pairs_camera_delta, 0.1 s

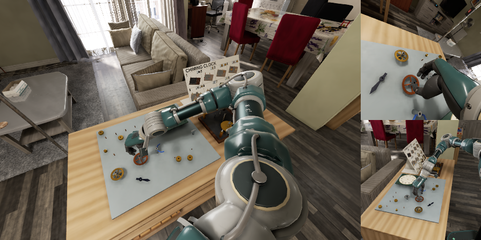R -192 148 638, 0 68 73, -99 -9 9, 27, tips 15 26 125, 24 68 126, 7 68 125, -10 40 66, -22 39 59. Base. Head -49 47. Camera 648, 0 -68 -73

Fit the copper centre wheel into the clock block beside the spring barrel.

position x=+0 y=+14 z=+13 rotation rx=-0.1 ry=+0.1 rz=-0.1 grip=-9 thumb thumb_x=+0 thumb_y=+5 thumb_z=+0 index index_x=+0 index_y=-5 index_z=+0 middle middle_x=+0 middle_y=-5 middle_z=+0 ring ring_x=+0 ring_y=+0 ring_z=+0 little little_x=+1 little_y=+0 little_z=-1 | head pan=+0.1 tilt=+0.0
